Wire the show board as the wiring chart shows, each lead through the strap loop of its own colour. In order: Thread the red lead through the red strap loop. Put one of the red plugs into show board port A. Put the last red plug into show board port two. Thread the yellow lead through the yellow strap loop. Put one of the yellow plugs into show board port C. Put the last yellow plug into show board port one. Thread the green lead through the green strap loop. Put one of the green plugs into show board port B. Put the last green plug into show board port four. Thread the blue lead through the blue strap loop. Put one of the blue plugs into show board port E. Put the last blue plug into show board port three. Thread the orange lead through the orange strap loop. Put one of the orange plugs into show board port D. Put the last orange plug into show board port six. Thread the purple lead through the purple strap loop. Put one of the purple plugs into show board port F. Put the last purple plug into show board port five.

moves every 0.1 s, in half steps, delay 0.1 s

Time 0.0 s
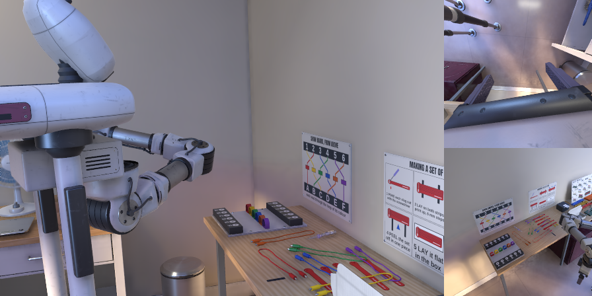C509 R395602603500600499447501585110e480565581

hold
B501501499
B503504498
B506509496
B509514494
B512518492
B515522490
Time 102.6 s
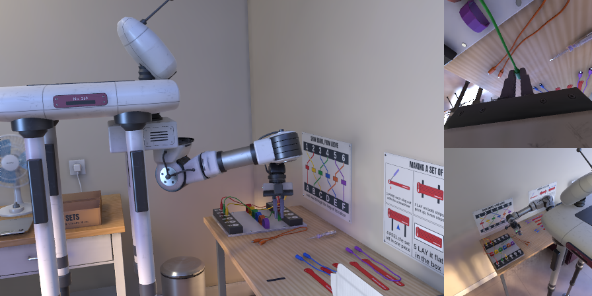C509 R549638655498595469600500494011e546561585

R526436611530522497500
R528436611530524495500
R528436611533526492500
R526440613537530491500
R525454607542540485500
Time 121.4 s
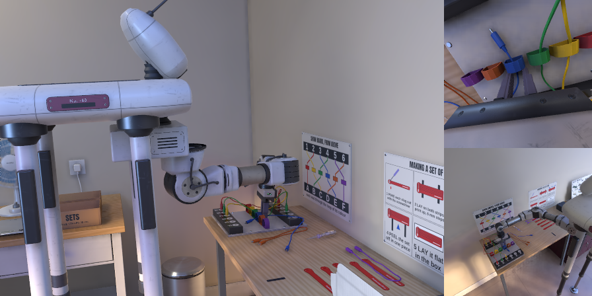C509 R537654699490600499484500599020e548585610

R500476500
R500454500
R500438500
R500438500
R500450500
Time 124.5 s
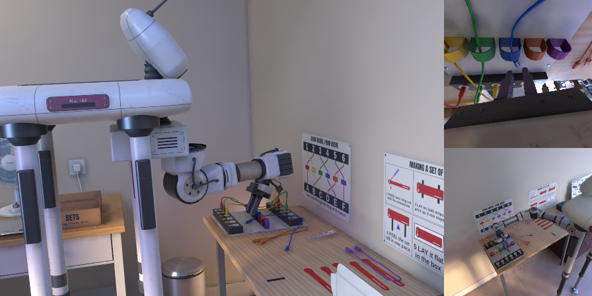C509 R522647692458587475551499414020e544581617

hold
hold
R502518501509498485500
R502534501516496475500
R502540500515496478500
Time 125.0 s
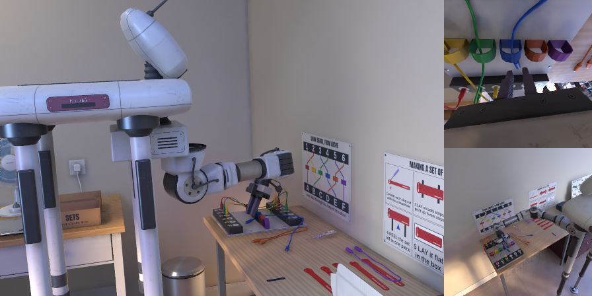C509 R522649692463590478551500414020e544580616

R502536500509496485500
R500524502
R500510500501500498500
R500500500
hold
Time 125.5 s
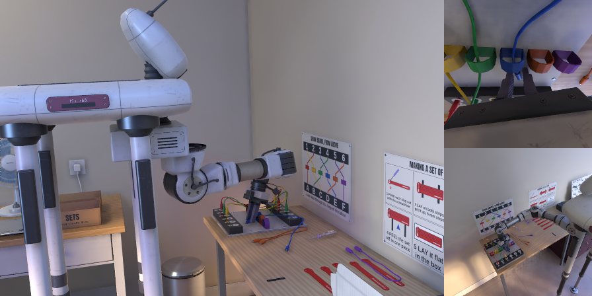C509 R523655692472594482553500415020e546580614

hold
R500500500500500500480
hold
hold
hold
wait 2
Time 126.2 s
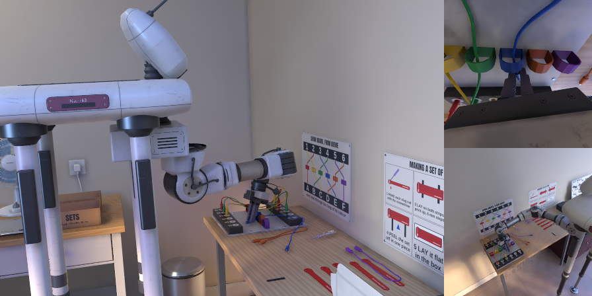C509 R523655692472594483553500415011e546580614

R495492497503500495500
R488480493507502488500
R481466488515504476500
R475456484520504466500
R470450481528506456500
R467444477532506447500
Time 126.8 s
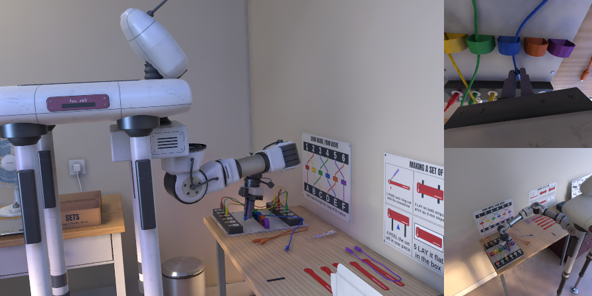C509 R519649690487599492551500414011e548570609

R467446475534508438500e481410490
R467448475536508431500e480454509
R469462477536510429500e476496537
R470480481536510429500e463510565
R473498482533510434500e443510586
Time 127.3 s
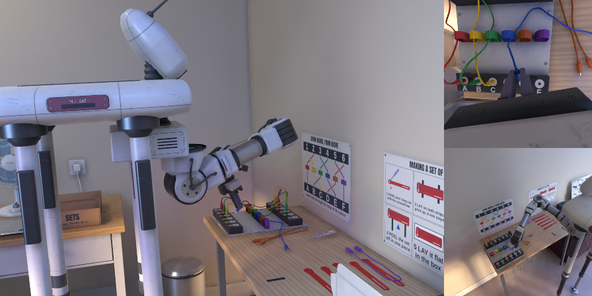C509 R512637684540590520545499411011e545554608

R475514484529508441500
R480520486523506451500e425516589
R483520490517504461500e430516575
R488512493512504474500e451512550
R495506497505502488500
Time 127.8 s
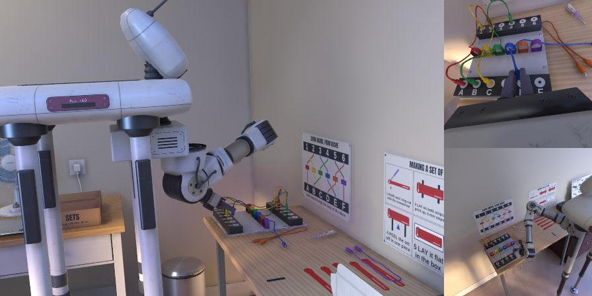C509 R506639680576555534540500408011e530557629

hold
hold
hold
hold
R502510500
R502520500499502502500
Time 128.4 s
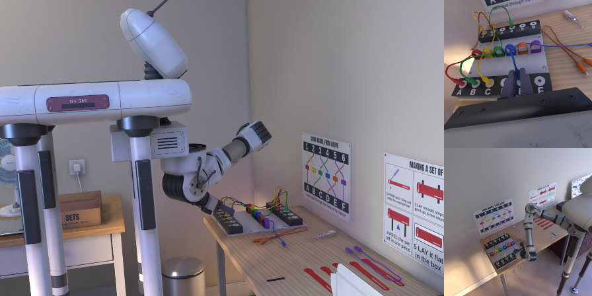C509 R505639680579550534540500408011e527558632

R502526500
R500524500499500502500
R500522500
R500524500
R500528500
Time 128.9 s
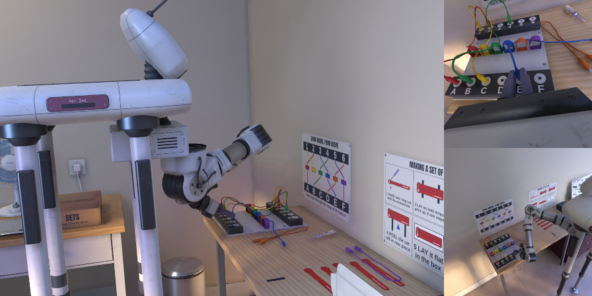C509 R505644680579551534539500408011e527561633

R500530500
R500526500
hold
hold
hold
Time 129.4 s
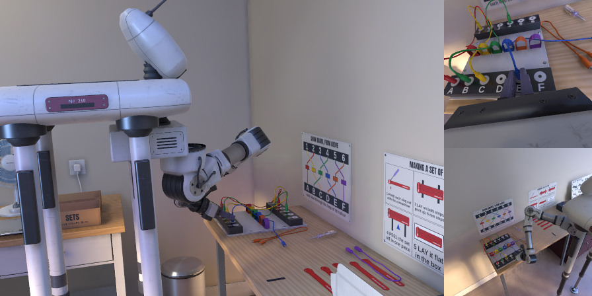C509 R505646680581549534539500408011e526563634

hold
R502514500
R502508500
R502502500
R500498500
hold
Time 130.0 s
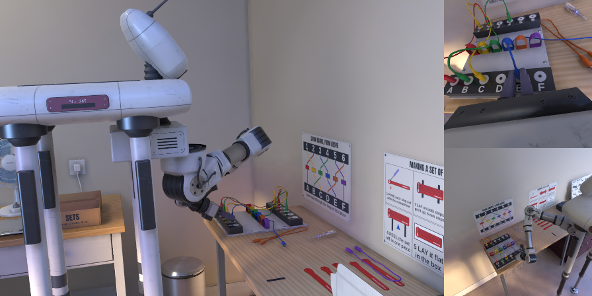C509 R505646680580550534539500408011e527563633

hold
R500498500500500500511
hold
hold
R500498500
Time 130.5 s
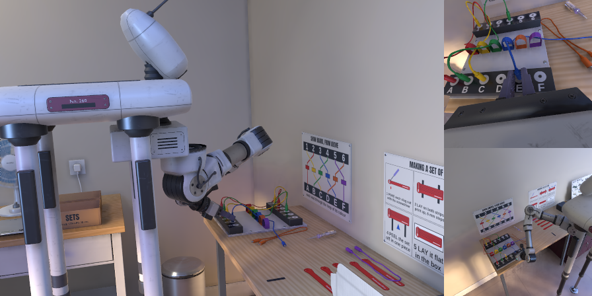C509 R505646680579552533539500408021e527562633

R498498499
R484490492
R467478485500500502500
R461458483497500511500
R467444485491500521500e514458474
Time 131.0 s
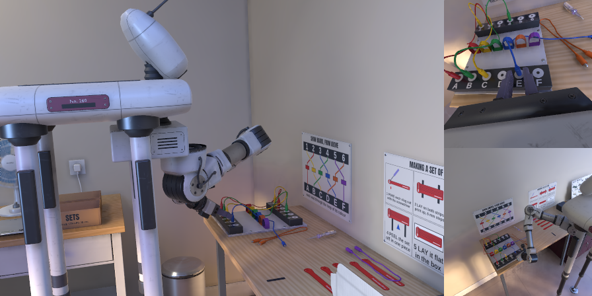C509 R501642678578553533539500408022e526562633

R487436489484496533500
R508438492478490543500
R540458488473478550500
R564484482469462551500e621522334
R581504467467450549500e613554319
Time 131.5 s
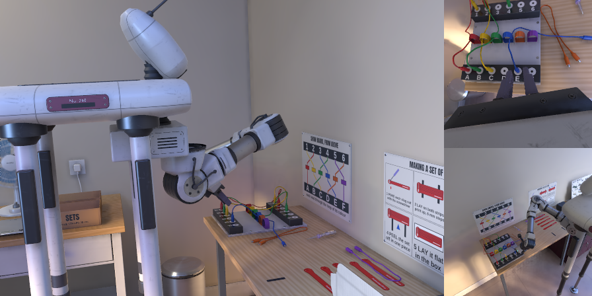C509 R502629675553580528548499413022e539551615

R587516453464446546500e586558326
R588522439459442543500
R585526427454440538500
R585526419449438533500e516518424
R585526411443436529500
